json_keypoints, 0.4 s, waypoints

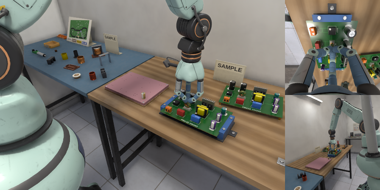R 446 -87 73, 0 0 -100, 95 -31 0, 0, tips 0 -7 146, 6 5 145, -8 5 145. Base. Camera -7 -439 467, 49 67 -55, 78 -62 -6
{"arm": {"points": [445.7, -86.7, 192.6, 436.8, -83.4, 72.6, 455.8, -89.7, 72.6], "thumb": [0.0, -7.1, 145.6], "index": [6.1, 4.6, 145.4], "middle": [-7.7, 4.7, 145.3]}, "base": [0.0, 0.0, 0.000]}

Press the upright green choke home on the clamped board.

{"arm": {"points": [445.1, -83.0, 200.1, 435.3, -80.0, 80.2, 454.6, -85.5, 80.1], "thumb": [0.0, 0.1, 143.9], "index": [-2.7, -1.7, 141.7], "middle": [0.4, 0.0, 142.0]}, "base": [0.1, -0.1, 0.000]}
